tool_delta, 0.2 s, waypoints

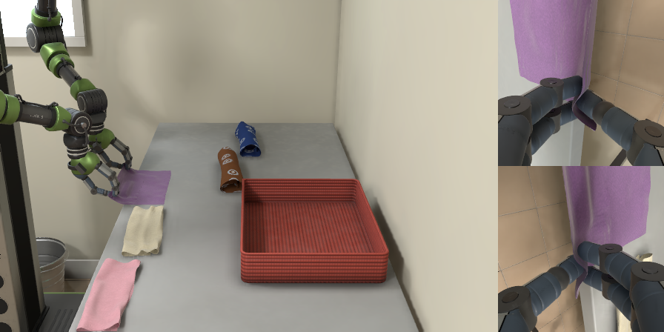R -403 757 1688, 65 76 -1, 76 -65 -1, 0, tips 0 -5 147, 12 6 148, -12 7 147. L -403 756 1901, 64 76 -1, -76 64 2, 0, tips 0 4 145, 12 -5 148, -12 -6 147. Base. Camera 1587, 0 37 93, 100 0 0

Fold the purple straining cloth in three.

R500503488509500500500t500515493i500487494m500489495 L499499488491500500500t500472482i500525486m500523487 B500500500
